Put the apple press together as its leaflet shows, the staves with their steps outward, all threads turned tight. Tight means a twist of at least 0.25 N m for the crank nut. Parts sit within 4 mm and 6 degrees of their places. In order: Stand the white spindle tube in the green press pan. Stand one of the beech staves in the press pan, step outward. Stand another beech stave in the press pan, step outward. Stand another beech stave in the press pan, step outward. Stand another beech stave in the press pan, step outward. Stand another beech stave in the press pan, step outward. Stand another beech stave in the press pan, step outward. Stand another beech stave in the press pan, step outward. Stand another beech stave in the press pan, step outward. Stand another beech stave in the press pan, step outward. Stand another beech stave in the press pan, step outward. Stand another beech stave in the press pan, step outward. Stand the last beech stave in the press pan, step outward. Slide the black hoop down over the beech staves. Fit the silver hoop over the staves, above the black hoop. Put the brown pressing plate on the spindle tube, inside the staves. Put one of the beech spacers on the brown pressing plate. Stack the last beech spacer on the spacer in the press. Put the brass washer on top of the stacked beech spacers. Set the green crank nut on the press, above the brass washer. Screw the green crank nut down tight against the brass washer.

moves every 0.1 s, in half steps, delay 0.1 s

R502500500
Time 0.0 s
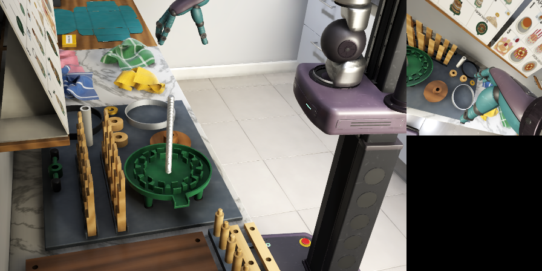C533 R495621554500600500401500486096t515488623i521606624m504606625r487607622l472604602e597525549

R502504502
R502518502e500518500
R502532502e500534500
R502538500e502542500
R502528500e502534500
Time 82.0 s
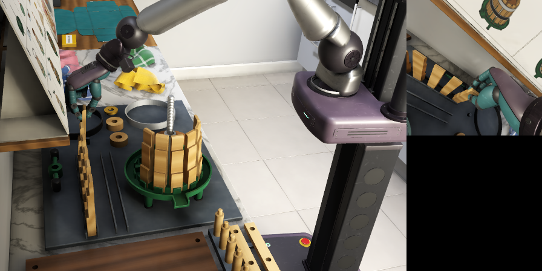C533 R437654509492600498405491470003t515536624i523554625m503553625r490540561l480538555e542558526

R554482505503556494500e572502372
R560482506504568490500
R563478509504576490500
R565474511506580491500
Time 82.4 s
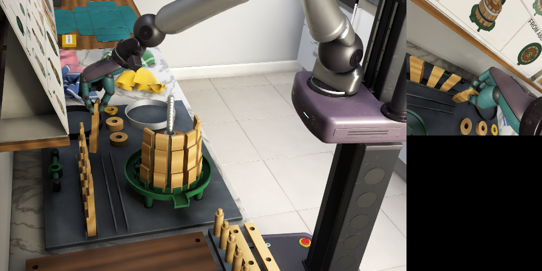C533 R445650510492600500400492497003t515536624i523554625m503553625r490540561l480538555e553557510

R567472509504582490500
R569472510504582490500
R569474510502582490500
R569476512500582490500
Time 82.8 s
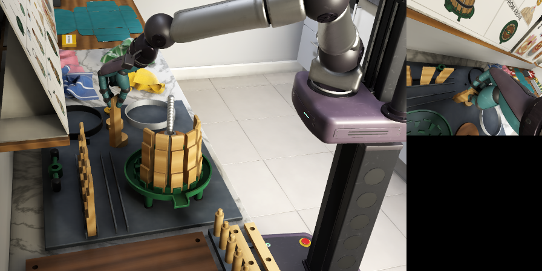C533 R457647512500600503410498543003t515536624i523554625m503553625r490540561l480538555e566568486

R569480510498582489500e516560454
R571482510496582489500e506550466
R572484508496582489500
R572486506494582489500
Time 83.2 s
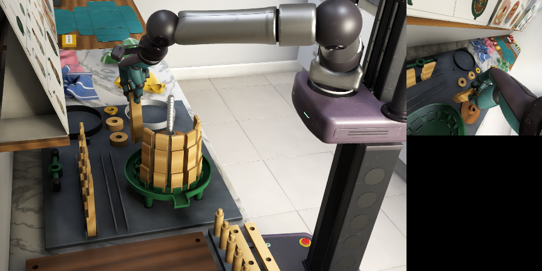C533 R470643513507600499445505583003t515536624i523554625m503553625r490540561l480538555e571579477

R574488504494582489500
R575490502491582490500
R575492500491582492500
R575492498491582494500e496506499
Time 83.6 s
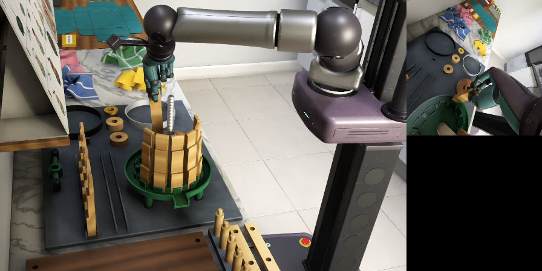C533 R483642513509599490490511599003t515536624i523554625m503553625r490540561l480538555e571581476

R576494496488582496500e500506498
R578496495488582496500
R574498494488580498500
R570498494490574498500
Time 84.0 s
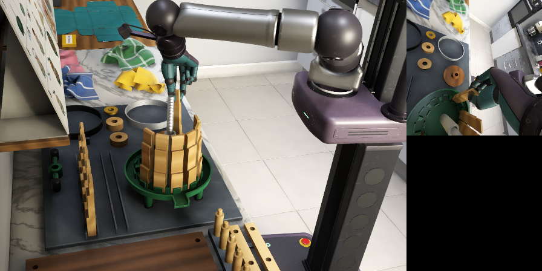C533 R494641512504598481532517593003t515536624i523554625m503553625r490540561l480538555e571581476

R556498495492558499500e516482503
R541498497494540499500e514472511
R522498500496522499500e508474512
Re505484509
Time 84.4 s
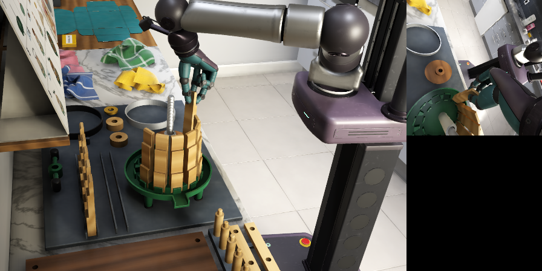C533 R503641510496597476563521575003t515536624i523554625m503553625r490540561l480538555e574578476

hold
hold
hold
hold
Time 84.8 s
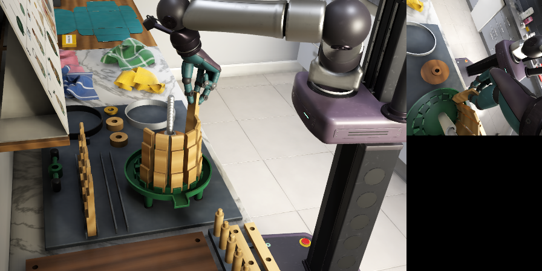C533 R504641510496597475566521572003t515536624i523554625m503553625r490540561l480538555e575576477

hold
hold
R503500505
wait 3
R500506498500492502500
R497514495499486504500
R497518495499486504500
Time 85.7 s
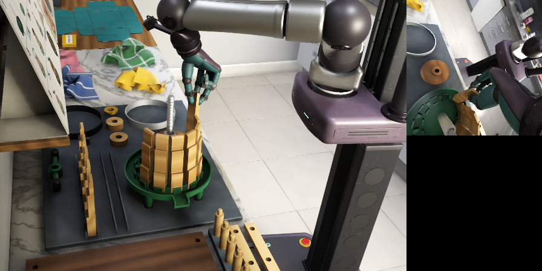C533 R504641510496597475566522572003t515536624i523554625m503553625r490540561l480538555e575576477

R500516498
R502514502
R502510502
R501506504502500500500
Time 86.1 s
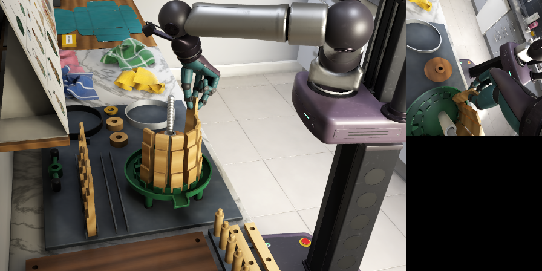C533 R504644509496597475561523576003t515536624i523554625m503553625r490540561l480538555e576577476

R500500502506500501500
R498498486518500499500
R495498469529500495500
R495504457536500494500
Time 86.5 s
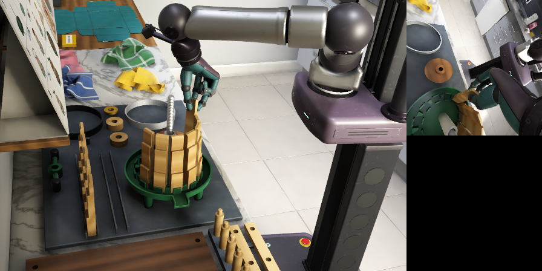C533 R503645508496598481561518577003t515536624i523554626m503553625r490540561l480538555e576581474

R493510454534500493500
R495516467525500496500
R497518479514500498500
R501514492506500499500
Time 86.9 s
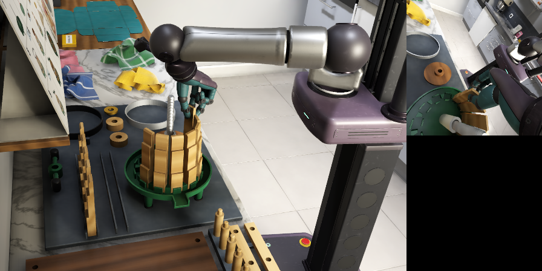C533 R502647502499600498561502579003t515536624i523554626m503553625r490540561l480538555e575588471

hold
hold
hold
R502496502t502520492i498489495m502491495l499500500
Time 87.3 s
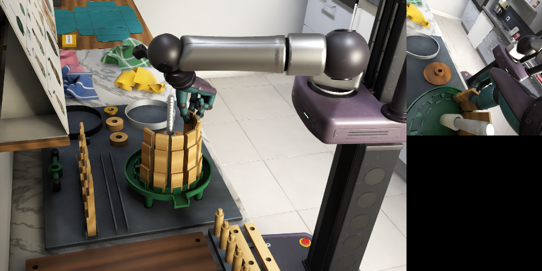C533 R502649501500600501561499579003t515536624i523554625m503553625r490540561l480538555e575590471

R502492502t501507498i499496499m501497499l499500500
R502486502t500499500i500501500m500501500l501500500
R502480502t500497500i500503500m499503500l501500500e499482506
R502464502t500496500i500505500m499505500e500466514
R502452502t500484500i501519500m499518500r500500502l500500501e501460516
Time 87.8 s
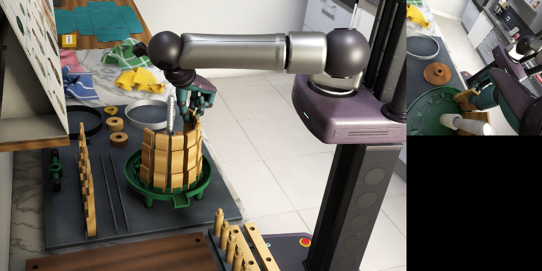C533 R502647501500600501561499579007t515533624i523556626m503555625r490540561l479538555e575588471

R502458502t500487500i500516500m501517500l500500503
R499474506500496500500t500492500m502512500r500501503
R488490520500474500500m503504500r500500502
R473498538500448500500m503501500r500500502l500501501
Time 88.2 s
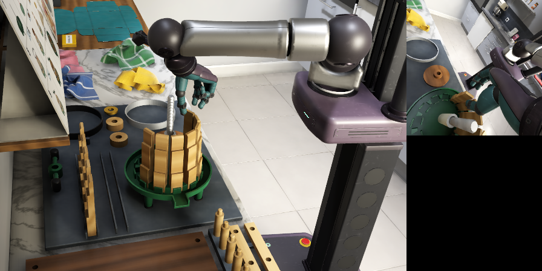C533 R502640501500600501561499580037t515520624i523573626m503572625r490540564l479538557e576583473

R456506547500422500500i501500500
R438512544500402500500l500501501
R422518531500392500500r500500501l500500501
R410524517500388500500l500500501e512476510
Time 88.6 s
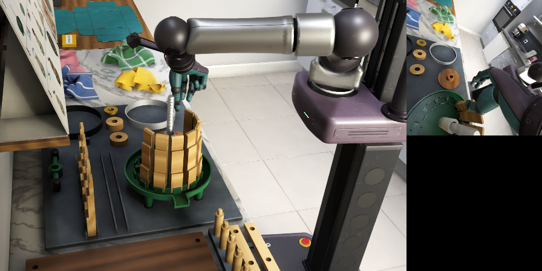C533 R493642508500600500517500598038t515520624i524573626m506573625r490540566l479539558e579578475

R403526508500386502500e501472516
R402528506500386502500
R402528504500386502500
R402530504500386502500
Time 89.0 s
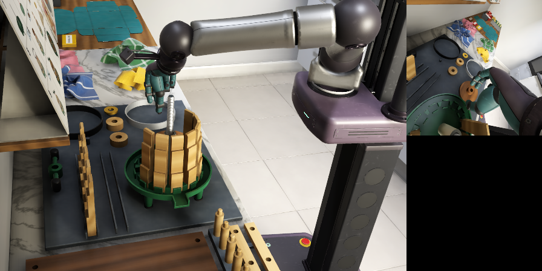C533 R479646509501600500460501591038t515520624i524573626m506573625r490540566l479539559e578574477

R400532503499386504500
R402530504499388504500
R408526503499394504500
R415520502497402504500e393450654
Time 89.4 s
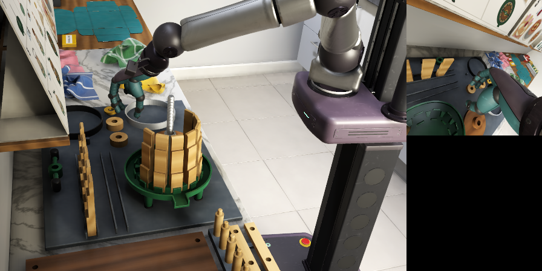C533 R460653510502600500408502539038t515520624i524573626m506573625r490540566l479539559e562560498

R418518503497408504500e392472660
R420516503497412504500
R426514496497430506500
R432512482495458505500
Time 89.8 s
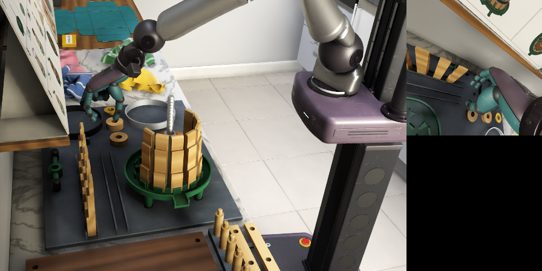C533 R446657510502600502401502485038t515520624i524573626m506573625r490540566l479539559e544557523

R446512473
R462510471498494502500
R477508480
hold
